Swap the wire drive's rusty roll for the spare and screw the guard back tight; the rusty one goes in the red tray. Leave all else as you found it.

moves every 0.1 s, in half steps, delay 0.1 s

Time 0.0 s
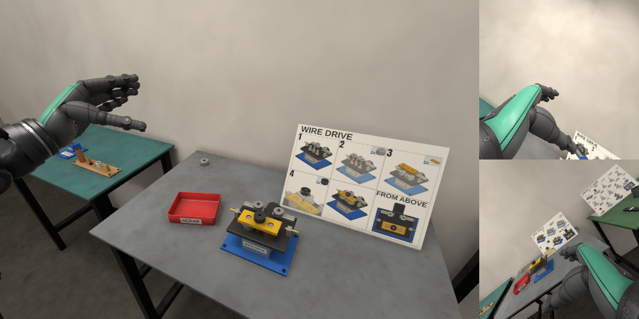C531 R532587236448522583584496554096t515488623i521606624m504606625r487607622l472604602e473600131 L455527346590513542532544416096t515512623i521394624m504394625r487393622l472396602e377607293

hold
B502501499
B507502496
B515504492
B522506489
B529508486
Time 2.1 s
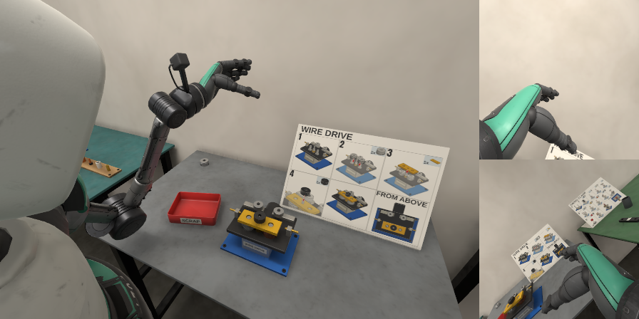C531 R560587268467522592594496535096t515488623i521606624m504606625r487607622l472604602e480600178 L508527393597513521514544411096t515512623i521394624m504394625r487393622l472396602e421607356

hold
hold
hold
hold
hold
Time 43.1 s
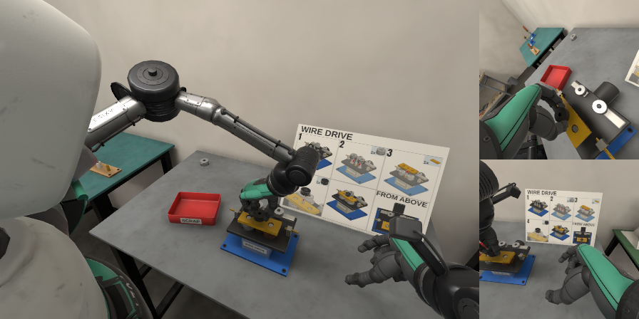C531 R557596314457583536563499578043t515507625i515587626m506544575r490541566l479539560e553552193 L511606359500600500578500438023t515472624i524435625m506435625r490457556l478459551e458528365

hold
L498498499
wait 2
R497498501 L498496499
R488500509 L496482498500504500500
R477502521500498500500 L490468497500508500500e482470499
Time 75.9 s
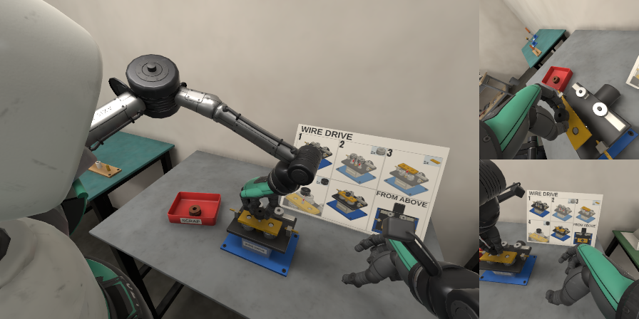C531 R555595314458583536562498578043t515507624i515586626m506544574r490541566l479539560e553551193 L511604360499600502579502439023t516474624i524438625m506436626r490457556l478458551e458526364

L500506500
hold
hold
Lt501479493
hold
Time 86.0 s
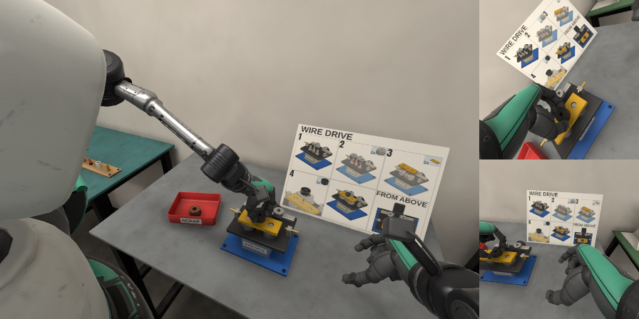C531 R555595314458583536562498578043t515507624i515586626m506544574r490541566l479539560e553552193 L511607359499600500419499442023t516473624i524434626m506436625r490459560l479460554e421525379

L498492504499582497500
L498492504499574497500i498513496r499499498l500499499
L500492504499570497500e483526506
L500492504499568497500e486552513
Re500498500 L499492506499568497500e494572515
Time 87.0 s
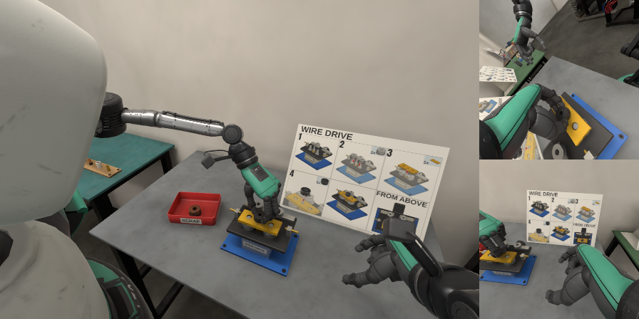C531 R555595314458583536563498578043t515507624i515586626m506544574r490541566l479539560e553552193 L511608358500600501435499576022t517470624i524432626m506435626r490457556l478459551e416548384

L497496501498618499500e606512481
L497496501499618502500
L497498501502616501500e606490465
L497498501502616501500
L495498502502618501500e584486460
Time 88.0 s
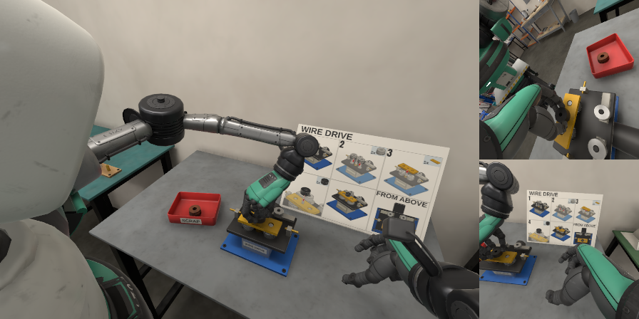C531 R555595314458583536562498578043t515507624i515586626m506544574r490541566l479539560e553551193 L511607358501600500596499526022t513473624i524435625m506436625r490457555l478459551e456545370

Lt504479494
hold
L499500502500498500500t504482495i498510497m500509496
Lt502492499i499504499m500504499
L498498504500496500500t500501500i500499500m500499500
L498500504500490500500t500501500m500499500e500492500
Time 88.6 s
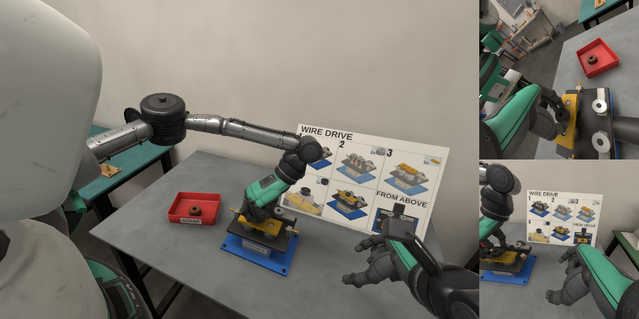C531 R555595314458583536562498578043t515507624i515586626m506544574r490541566l479539560e553551193 L511607358500600500599500517023t514473624i524435625m506436625r490457555l478459550e457545369

L499500502499484502500t500501500i500498500m500498500e497496501
L500500500499452502500t501501500i500498500m500498500
L500500500499412502500t501504500i500495500m500496500r500500501
L501498503499386502500t502504500m500495500r500501502l500500503e456512530
L500496504497380501500t501502500r500502506l501503504
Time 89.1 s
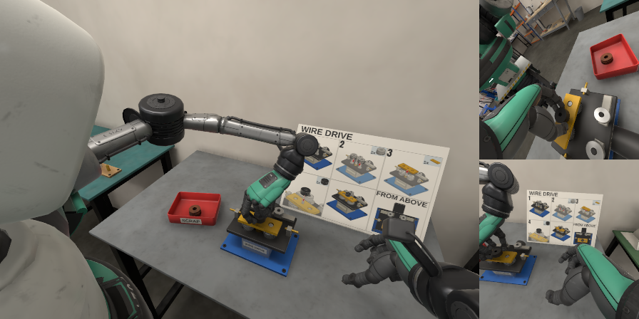C531 R555595314458583536562498578043t515507624i515586626m506544574r490541566l479539560e553551193 L511607359500600501588500547030t513477624i524431625m506432626r490457556l478459550e455546371

L499494502497380501500t501500500r500501504l501502506e418500541
L500494500497378501500r500501506l501501503
L500494500497378501500r500501505e396490536
L499496502496378500500t500499500r500501504l500500502
L499496502496380500500r500500502
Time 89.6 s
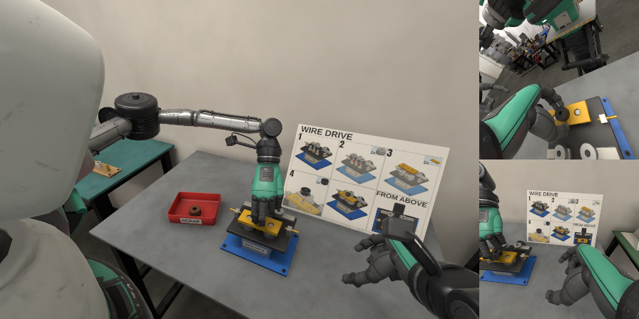C531 R555595314458583536562498578043t515507624i515586626m506544574r490541566l479539560e553551193 L511607359499600502494498600036t515479624i524428625m506428626r490460564l479461556e430545382

L499496502496380498500r500500501e397480512
L500496500498388499500l501500502
Re500502500 L501494498498398499500e438450496
L501496498496408498500i499502500
L499496497496418498500e475436486
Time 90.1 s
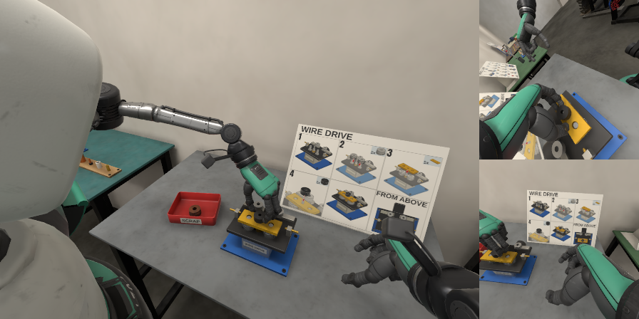C531 R555595314458583536562498578043t515507624i515586626m506544574r490541566l479539560e553552193 L511607359499600501419498559035t515478624i524428625m506428626r490460566l479461559e413539383

L497500496498428499500e491452488
L498498495499432502500e496480495
L498500495499426502500e497520505
L500500500497418501500e507532508
L502500501500410500500
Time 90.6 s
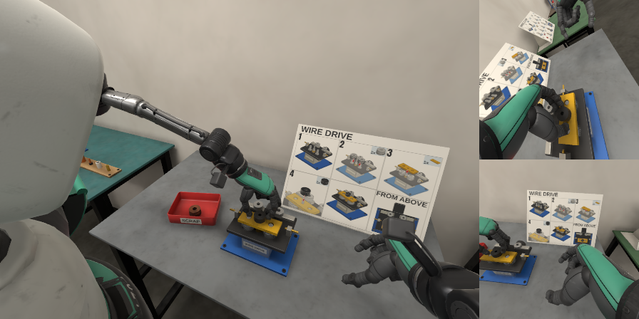C531 R555595314458583536562498578043t515507624i515586626m506544574r490541566l479539560e553552193 L511607358499600500400499497035t515478624i523428625m506428626r490460566l479461559e410532381

L503498499499398502500
L504500497499386502500e591490493
L501502498499382502500
L501502498501380503500e616490475
L501502498500380504500
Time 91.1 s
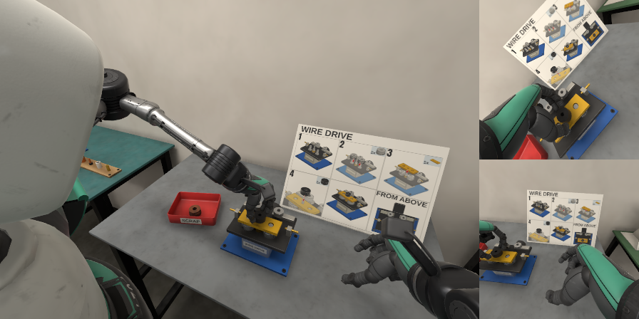C531 R555595314458583536562498578043t515507624i515586626m506544574r490541566l479539560e553552193 L511607359501600499441500420035t515478624i523428625m506428626r490460566l479461559e425534381

L501502498499380506500
L499502497499380506500e593518464
L499502497499380506500e585484453
Re500500500 L499502497499382506500e576456441
L499500497498392504500e559458448
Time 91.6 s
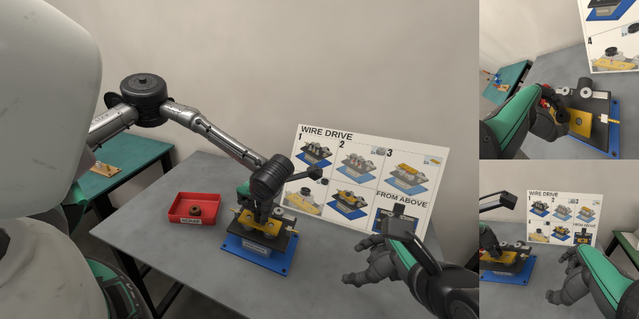C531 R555595314458583536562498578043t515507624i515586626m506544574r490541566l479539560e553551193 L511607359501600500539500408035t515478624i523428625m506428626r490460566l479461559e450534373

L500498496499430502500
L501496498
hold
hold
Lm500501500
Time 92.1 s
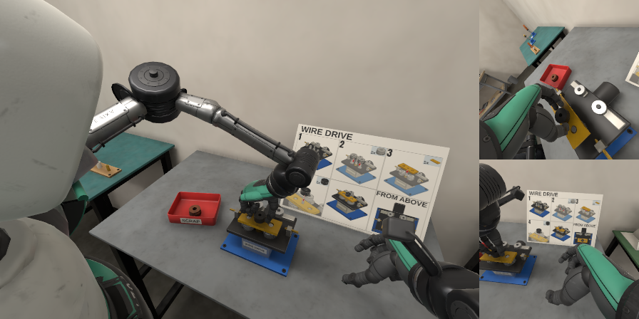C531 R555595314458583536562498578043t515507624i515586626m506544574r490541566l479539560e553551193 L511607359500600501579500439035t515478624i523428625m506428626r490460566l479461559e458529366

Lt500495500i500505500m500506500
L500500500500502500500
L498500499500504500500t500495500i500505500m500506500
L498500499500508500500t500501500i500505500m500506500
L500498500500516500500t500499500i500501500m500501500
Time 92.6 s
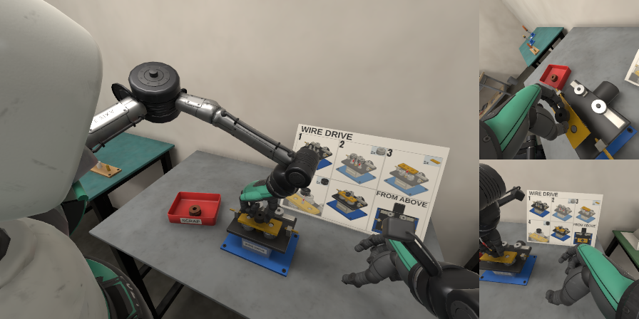C531 R555595314458583536562498578043t515507624i515586626m506544574r490541566l479539560e553551193 L511607359500600500578500438027t515475625i523433626m506434626r490460566l479461559e457529366

L500498500500530500500t501490498i500504499m500504498r500500499l500500499e493488501
L500500500501562498500t502481495i499507497m500507496r500500497l500500497
L500498500501594498500t502476492i499511496m500510495e459470516
L499496502501612498500r500500497l501499497e445466522
L499496502501616498500t502478493i498512497m500511496r500500497
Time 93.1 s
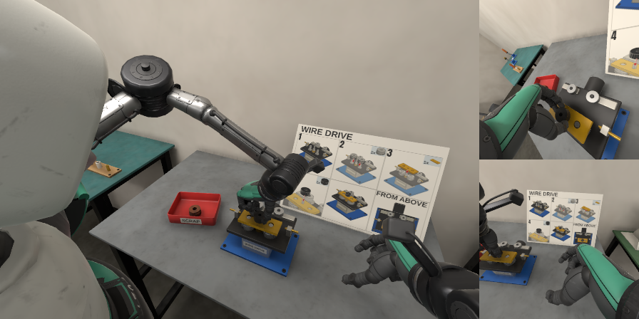C531 R555595314458583536562498578043t515507624i515586626m506544574r490541566l479539560e553552193 L511607359500600500546500411023t515473624i524434625m506436625r490460563l479461557e453526368

L499496502502618496500i498512497l501499498e416474532
L499496502502618496500r500500497l500500498
L499494502501616498500e395492533
L499494502499616497500r500499497l500500498e385526539
L499492502499616497500e382556540
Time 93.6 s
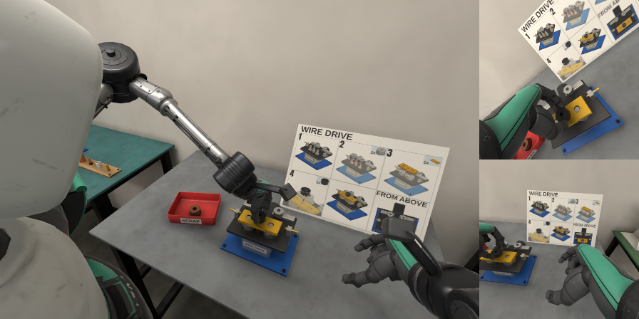C531 R555595314458583536562498578043t515507624i515586626m506544574r490541566l479539560e553551193 L511607359499600500448500414023t516473624i524434625m506436625r490460559l479460554e432521375

L498492504500612496500e395554529
L498492504500598496500t501478493r500499498l500499499e427530512
L499492502500584496500e458508502
L501492503499574497500
L500492504499570497500t499480493i498514495r499498499l500499499e483526506
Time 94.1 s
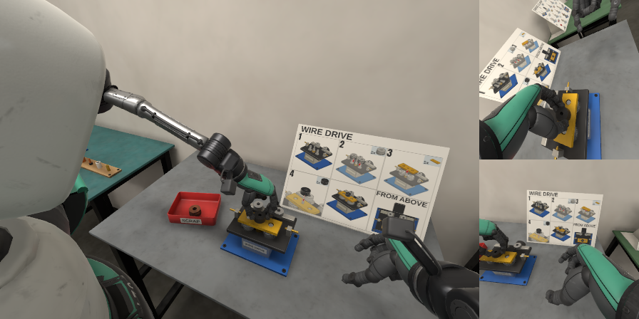C531 R555595314458583536563498578043t515507624i515586626m506544574r490541566l479539560e553551193 L511608359499600501401499489023t517472624i524433626m506436626r490459556l478459552e412529381

L500492504499568497500e486554513
L500490504499568497500e493574512
L500490504498576499500e509578512
L500492504498592499500e535570508
L500492504498606499500e563548503
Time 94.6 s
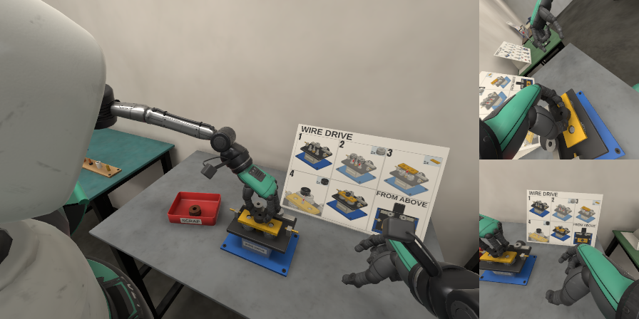C531 R555595314458583536563498578043t515507624i515586626m506544574r490541566l479539560e553552193 L511608358499600501413499550022t516471624i524432626m506435626r490457556l478458551e411542383

L498494504498614499500e584532496
L499494502498616499500
L497494501498616499500e606512481
L497496501499616502500
L497496501500618500500e606490465
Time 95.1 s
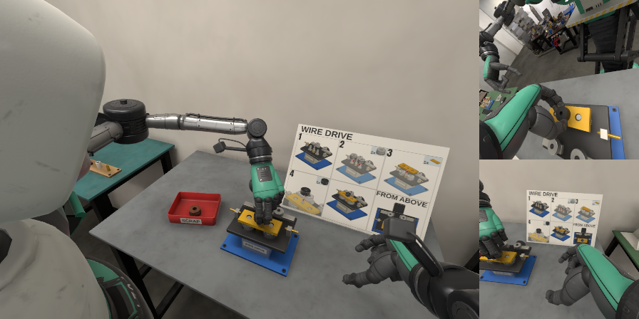C531 R555595314458583536562498578043t515507624i515586626m506544574r490541566l479539560e553552193 L511608359501600501503499600022t514470624i524432625m506434626r490457556l478458551e436551380

L496498500502618501500t502482494m500514494
L496498500502618501500e582484459
L496498500502616501500
L497498501502616501500t504480494i498513497m499512495e554466464
L497498501502596501500
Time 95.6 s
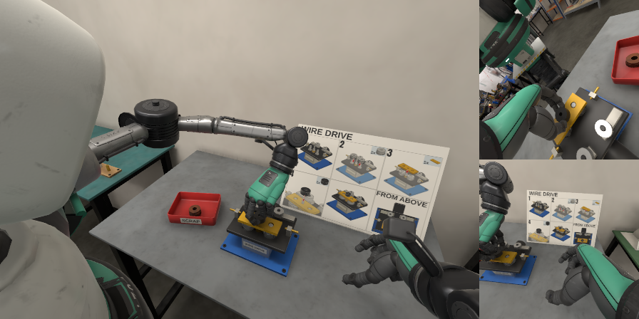C531 R555595314458583536562498578043t515507624i515586626m506544574r490541566l479539560e553552193 L511607358501600500581499558022t513472624i524434625m507435625r490457556l478458551e453549373

L497498501502554501500
Lt505478493
hold
hold
Lt504482495i498509497m500508497
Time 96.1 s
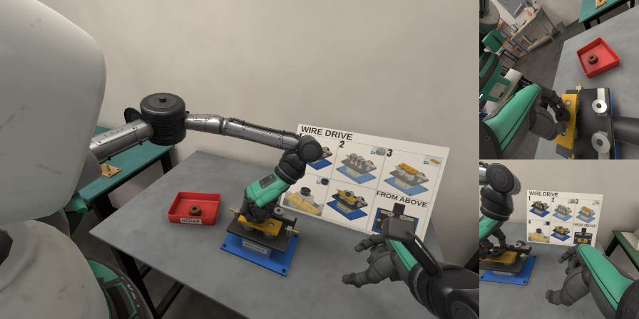C531 R555595314458583536562498578043t515507624i515586626m506544574r490541566l479539560e553552193 L511607358500600500598500518022t513473624i524435625m506436625r490457556l478458551e457545370

L499498502500496500500t502493499i499504499m500503499
L499498502500492500500t500501500i500499500m500499500
L499500502500480500500t500501500m500499500e496500503
L499500502499444502500t500501500i500498500m500499500
L499498502499406502500t501502500i500498500m500498500e468508521
L499498502497384501500t501504500i500495500m500494500r500501501l500500501
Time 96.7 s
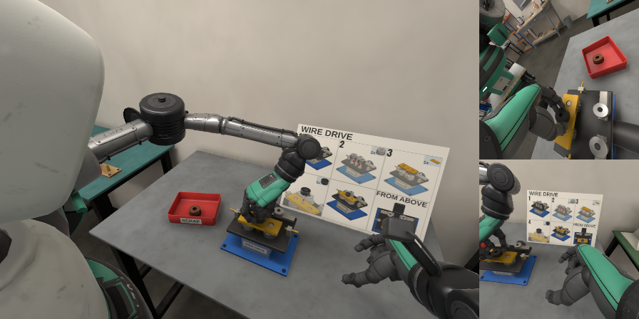C531 R555595314458583536562498578043t515507624i515586626m506544574r490541566l479539560e553552193 L511607359500600501594500534027t513475624i524433626m506434626r490457556l478458551e456545370

L501496503497378501500t502504500m500494499r500502504l500502504e430506539
L499498502496378503500t501502500m500495499l500501503
L500494500496378503500t501500500m500499500r500501506l501501504e405496539
L500494500496378500500l500500503
L500494500496378498500r500500502l501502503e391486529
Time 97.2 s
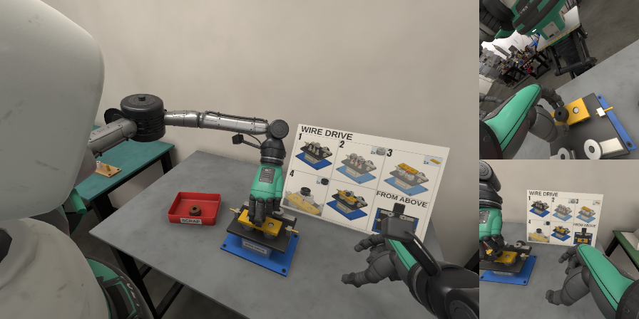C531 R555595314458583536562498578043t515507624i515586626m506544574r490541566l479539560e553551193 L511607359499600501511499599037t514479624i524428626m506427625r490459562l478460555e434546381

L499496502497378501500r500500502l501501503
L500496500496380500500r500500502l501501503e401472509
L501494498496390498500r500500502
Re500500500 L501496498496400498500r500500502e441452495
L501498498498410499500i499502499
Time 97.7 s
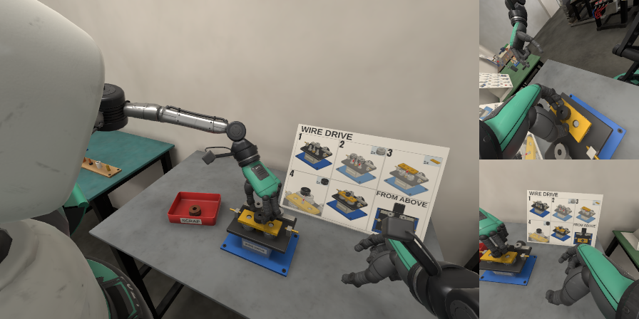C531 R555595314458583536562498578043t515507624i515586626m506544574r490541566l479539560e553552193 L511607359499600501428498570037t514479624i524427626m506428625r490459565l479461559e415541383

L499498497498420499500i500501500
L498498495498428499500e491464491
L498498495497430501500e495488497
L499500497497424501500e500520504
L500500500499416502500e511528509
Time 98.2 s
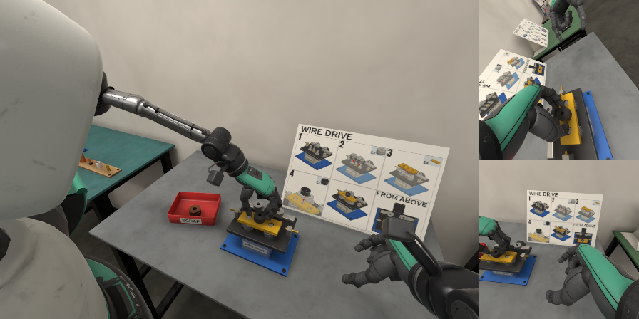C531 R555595314458583536562498578043t515507624i515586626m506544574r490541566l479539560e553552193 L511607359499600500400499507036t514479624i524428626m506428625r490459566l479461560e410531381

L502500501500408500500
L503496499500396500500
L502502496499386502500e593490492
L502502496501382503500
L503502499500380504500e620494473
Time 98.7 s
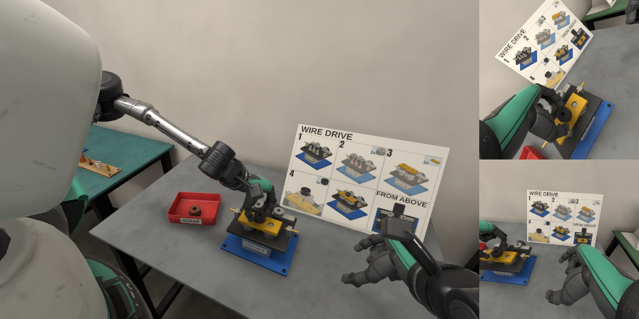C531 R555595314458583536562498578043t515507624i515586626m506544574r490541566l479539560e553552193 L511607359500600499428500430036t514479624i524428626m506428625r490459566l479461560e421534382

L501502498500380504500
L501500498500380504500e601512467
L497502496497380505500e589510462
Re500500500 L497502496497380505500e582480451
L499502497499380506500e573458442
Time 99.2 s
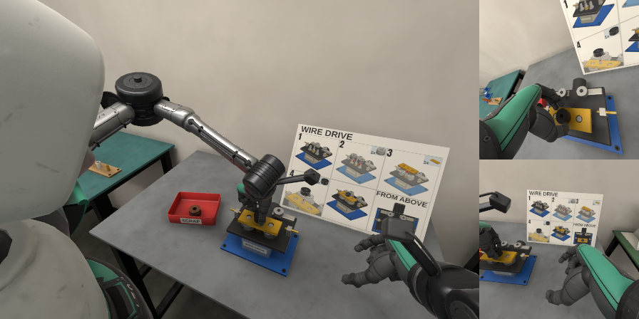C531 R555595314458583536562498578043t515507624i515586626m506544574r490541566l479539560e553552193 L511607359501600500524500403036t514479624i524428626m506428625r490459566l479461560e447535374

L502500496500398504500e558466450
L502496496499440502500
hold
hold
hold
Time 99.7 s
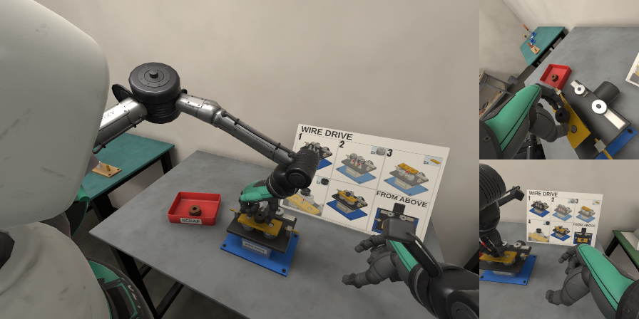C531 R555595314458583536563498578043t515507624i515586626m506544574r490541566l479539560e553552193 L511607359500600501579500439036t514479624i524428626m506428625r490459566l479461560e457529366

Lt501498500i500503500m501502500
L501500498500502500500t501495500i500506500m501505500
L500500500500504500500i500506500m500505500
L500500500500508500500t500496500i500506500m500505500
L500500500500516500500t500501500i500501500m500505500
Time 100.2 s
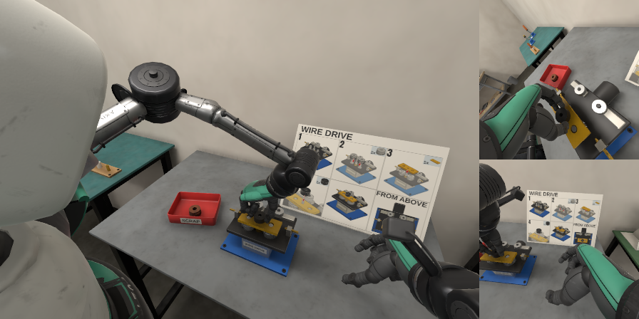C531 R555595314458583536562498578043t515507624i515586626m506544574r490541566l479539560e553552193 L511607359500600500578500438028t515475624i524433626m507432625r490459566l479461560e457529366

L500500500500530500500m500503500e494484499
L500500500500562500500t501489498i499507498m500504498r500500499l500500499
L500498500501594498500t502478494i498513496m499508496r500500497l501500497
L498500499501612498500t501478493m499509495e443472525
L497498501501616498500t501476492i498512496m500510496r500500497l501499497
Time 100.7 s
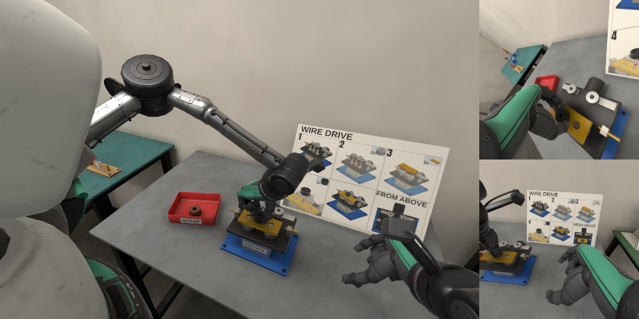C531 R555595314458583536562498578043t515507624i515586626m506544574r490541566l479539560e553552193 L511607359500600500538500407023t517473624i524436625m506435625r490459564l479461558e450524369

L497496501501618498500t500474491i498513495m500511495r500500497l501500497e416474532
L496496503502618496500t500473490i498514495m500512495l500500498
L496494503502616496500r500500497l500500498e398494533
L496494503499614497500l500500498e385522539
L498492504499614497500e383546538
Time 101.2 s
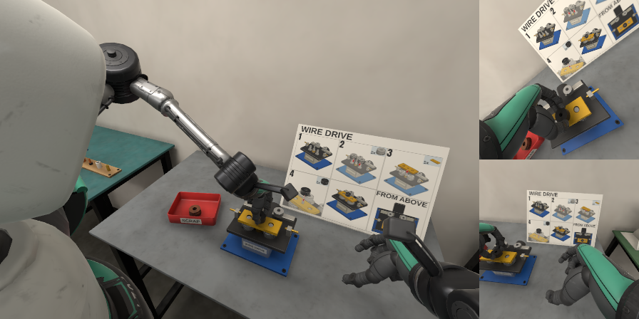C531 R555595314458583536563498578043t515507624i515586626m506544574r490541566l479539560e553552193 L511607359500600500449500414022t517472624i525436625m506435625r490459560l479461554e433521375

L497492505500610496500t500474491r500499497l500499498e395552529
L496492507503598495500
L497492505502584496500
L499492506500576496500
L500492509499572497500t498476491i497516495m499514494r500499499l500499499
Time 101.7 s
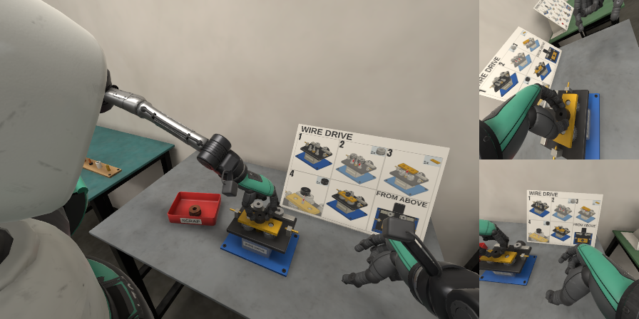C531 R555595314458583536563498578043t515507624i515586626m506544574r490541566l479539560e553552193 L511608358499600501401499486022t517471624i525435625m506434625r490459557l478460552e412529381

L500492509499570497500
L501492510499568497500
L501492510499574497500
L501492510499584497500
L502492508499594497500
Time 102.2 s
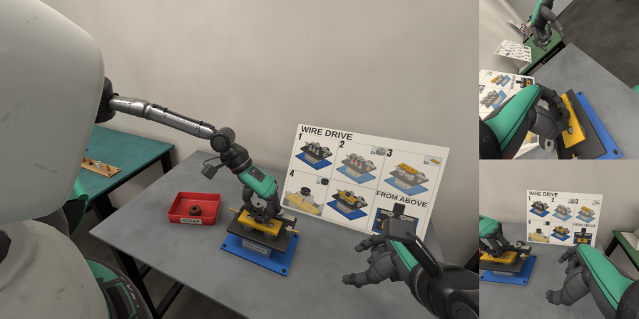C531 R555595314458583536563498578043t515507624i515586626m506544574r490541566l479539560e553552193 L511608358499600500412499548022t517471624i525435626m506434625r490458556l478459551e412537383

L501494507499604497500e566532500
L502494505499612497500
L503494504501616498500t497477492r499499500e603514484
L501496503500616500500
L501496503500616500500e605504467
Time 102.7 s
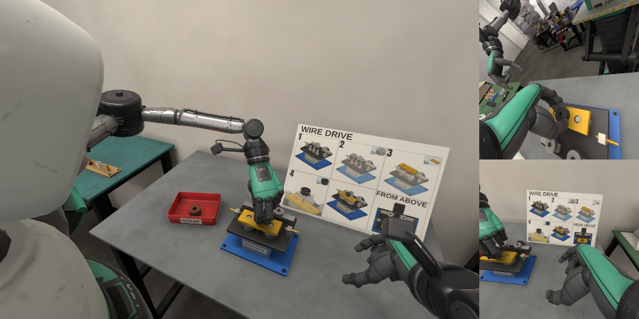C531 R555595314458583536562498578043t515507624i515586626m506544574r490541566l479539560e553552193 L511608358500600501494499600022t518470624i525434626m505434625r490457556l478459551e435546381

L500496500500616500500t495477491
L498498499501618498500e588498460
L498498499502608501500t491477491i497517494
L500498500502570501500
Lt486478491i497514495m502512495
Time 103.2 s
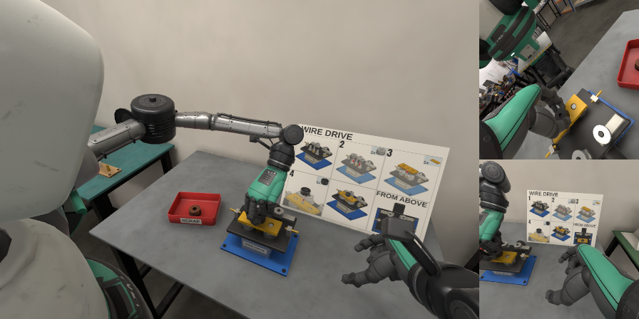C531 R555595314458583536562498578043t515507624i515586626m506544574r490541566l479539560e553552193 L510607359500600500578500563019t524470623i524438625m504435625r489457556l478459551e452546373

Lt486478491i498510497m501514494
hold
hold
Lt487479491
Lt489480492i499508497
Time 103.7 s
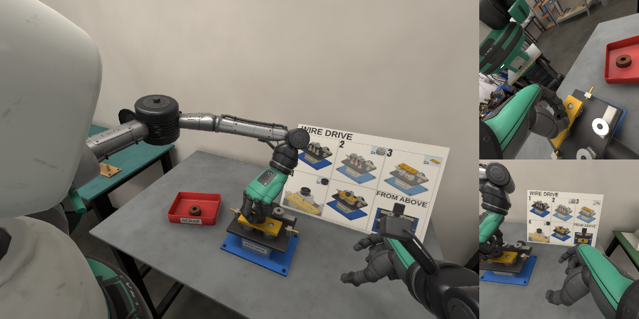C531 R554595315458583536562498578043t515507624i515586626m506544574r490541566l479539560e553552193 L510607360500600500581500559017t521469623i523440624m506434625r489457556l478459551e453546373

Lt493490497i500504499m500507498
L507496492t500501500i499500500m500501500
Li500499500m500499500
Lt499501500i500499500m500499500
Lt498502500i500499500m500498500
Lt498503500i499498500m500497500
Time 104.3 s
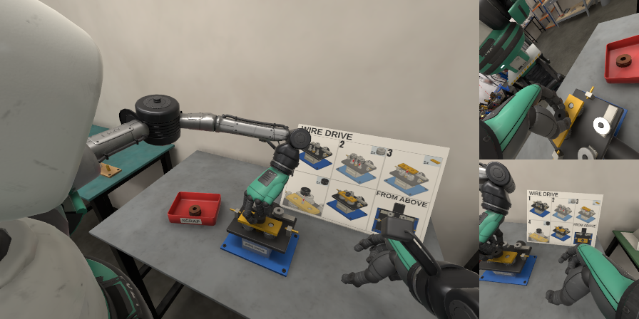C531 R555595314458583536563498578043t515507624i515586626m506544574r490541566l479539560e553552193 L511607359500600500581500558023t523472624i524436625m506432626r489457556l478459551e453546372

Lt495509500i499489499m500491499r500500503l501502502
Lt494516500i499482499m500487499r500501504l501502505
Lt495517500i500479499m500485500r501504505l500501504
Lt497511500i500489500m500492500r500502505l500499504
Lr500499504l500500504
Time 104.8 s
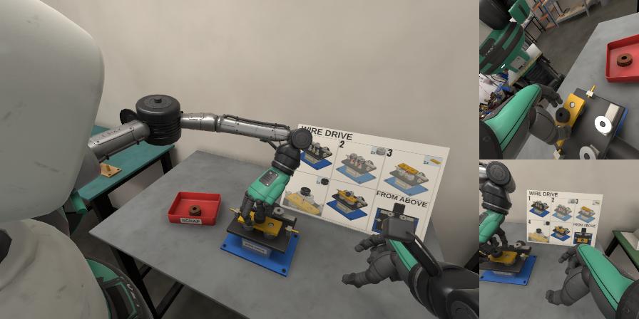C531 R555595314458583536563498578043t515507624i515586626m506544574r490541566l479539560e553552193 L511607359500600500581500558054t517487624i523418625m506418625r490459560l478461555e453546372

Lr500499503l501501504
Li501501501r500500502
hold
Lr500501501
L500498500
L500490500
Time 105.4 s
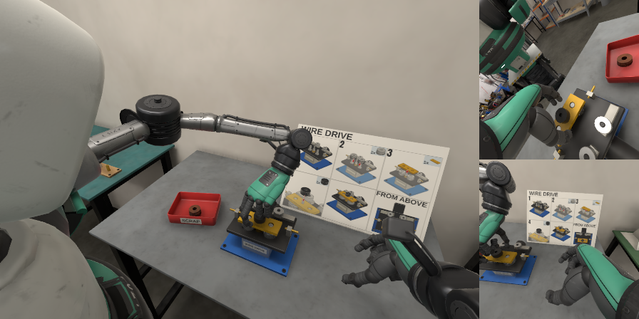C531 R555595314458583536562498578043t515507624i515586626m506544574r490541566l479539560e553552193 L511607359500600500581500558062t515492624i524415626m506415625r490460566l479461560e453546372

L500478500e498484499
L498472499
L498472499
L500480500500472500500
L502488501499426502500e458496522
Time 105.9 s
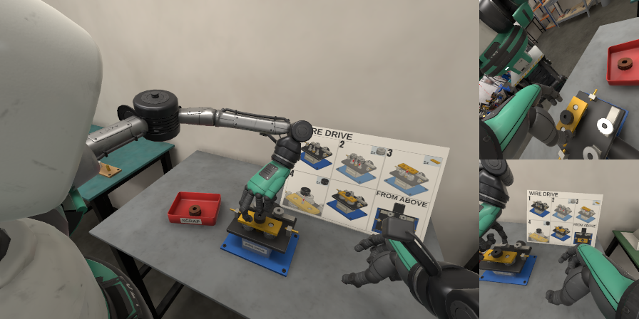C531 R555595314458583536562498578043t515507624i515586626m506544574r490541566l479539560e553552193 L511601359500600500581500559062t515492624i524415626m506415625r490460566l479461560e453544372

L501494503499392502500e432502536
L500494504499382502500e410498539
L498492504497380501500
L499492502497378501500e391490531
L499492502498378499500e389484523
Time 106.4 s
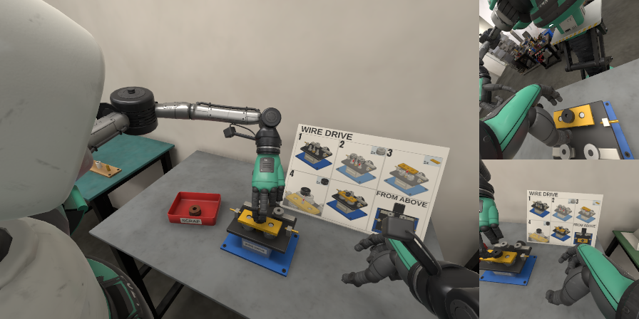C531 R555595314458583536562498578043t515507624i515586626m506544574r490541566l479539560e553552193 L511600359499600501501499600062t515492624i524415626m506415625r490460566l479461560e437543380

L499492502498380499500e392478514
L489488508499406493500e401478505
L475484516504446484500
L460478526511474476500
L450476532513482473500
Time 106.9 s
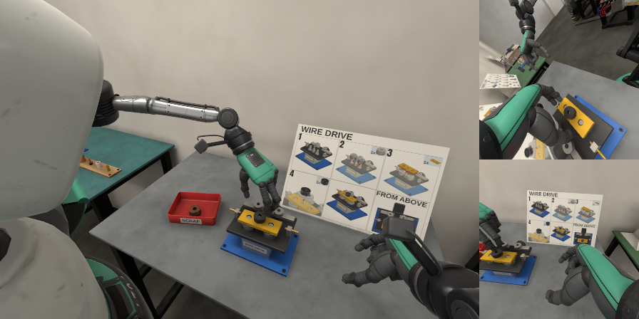C531 R555595314458583536562498578043t515507624i515586626m506544574r490541566l479539560e553552193 L508598361505600504431501572062t515492624i524415626m506415625r490460566l479461560e411538383

L447472537515482472500
L446472536515482472500
L447474535517482473500
L448474535519482474500
L448474535519482474500
